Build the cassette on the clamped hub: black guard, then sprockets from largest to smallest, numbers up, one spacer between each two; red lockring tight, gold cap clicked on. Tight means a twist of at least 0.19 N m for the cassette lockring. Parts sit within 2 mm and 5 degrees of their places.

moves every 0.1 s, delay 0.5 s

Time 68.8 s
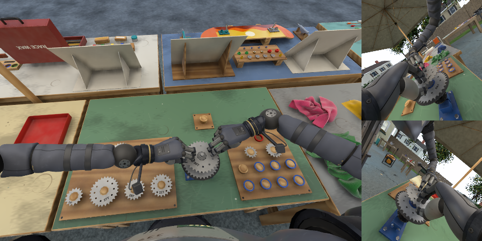C555 R529641312448583482420445475014t515532624i523559626m506561625r490543556l478542551e618592271 L504641305558580512422559481011t515467623i524441625m506440624r490457556l478458551e385586281 E495555

R500506500 L499506500
R499504500t500510497i500499499m501497499 L499503501t501491497m500501499
Rt500503499i500499500m500499500 Lt500497499i500501500m500501500
R500500500t500499500i500501500m500501500 L500500500t500501500i500499500m500499500
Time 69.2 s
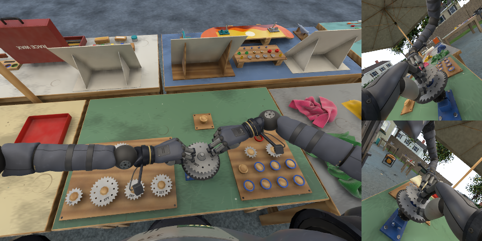C555 R529642312448583482420445475013t515532624i523559625m506561625r490543556l478542551e617593271 L504642305558580512422559481011t515467624i524441626m506440624r490457556l478458551e386586282 E495555

Rt500498500i500502500m499502500 Lt500502500i500498500m500498500
Rt500498500i500503500m500503500 L500500500500500500500t500502500i500497500m500497500
R500499500500500500500 Lm500499500
Rm500500501 L499500500t500501500
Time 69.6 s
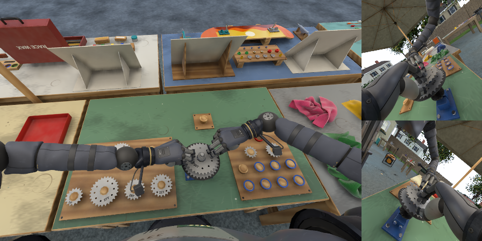C555 R529645312448584482420445475014t515531625i523559625m506561624r490543556l478542551e617594271 L504644305558580512422559481011t515467624i524441626m506440624r490457556l478458551e387586283 E495555

R501500500m500499500
R502500500 L498500499
R503499501 L497500499
R504499501t500502499 L495499499
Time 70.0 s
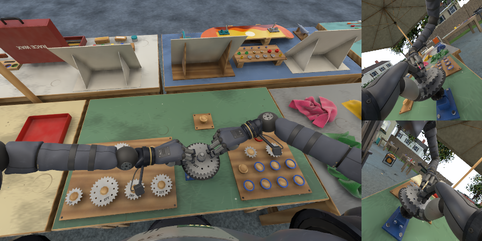C555 R529645312448584482420445475020t515528625i523562625m506563624r490543556l478542551e617594271 L504644305558580512422559481016t514470624i524439626m506438624r490457556l478458551e387586283 E495555

R505500501i500502500m500501500r500499502l500499501 L494499499
R508500502t500501500r500498506l501498505 L492500498t500498500i500496500m500499501r500501502l500501501
R513498504r500499504l500499503 L487498496t500499500i500497500m500498501r500503503l501503503
R517495505r500498504l501499505 L483496495r500502506l500501504
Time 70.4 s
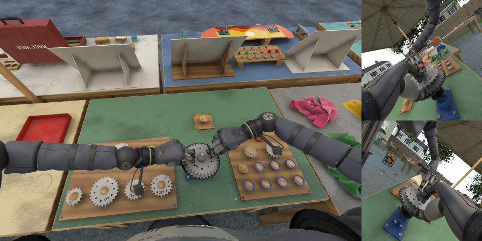C555 R530645312448584482420445475020t515527625i523562625m506563625r490543556l478542551e617593271 L504645305558581512422559481018t514471624i524439626m506438624r490457556l478458551e386585283 E495555

R516495505i501500500m501501501r500499505l501499504 L483495496r500501504l501501503
R513496504 L487496497m501499500r500500503l500499504
R508498502l500500502 L493498498r500500502
Rr500500502l500500501 Lr500500502l500500503
